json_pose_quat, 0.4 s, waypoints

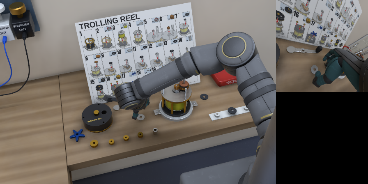R 485 220 852, 6 6 -100, 72 -69 0, 25, tips 13 13 91, 13 65 91, 5 36 62. Base. Camera -220 350 1658, 70 -13 -70, -23 -97 -6
{"arm": {"position": [0.485, 0.220, 0.852], "rotation": [0.018, -0.919, -0.392, -0.040], "gripper": 0.025, "thumb": [0.013, 0.013, 0.091], "index": [0.013, 0.065, 0.091], "middle": [0.005, 0.036, 0.062]}, "base": [0.000, 0.000, 0.000]}

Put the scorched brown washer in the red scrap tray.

{"arm": {"position": [0.486, 0.200, 0.992], "rotation": [0.018, -0.919, -0.393, -0.039], "gripper": 0.024}}
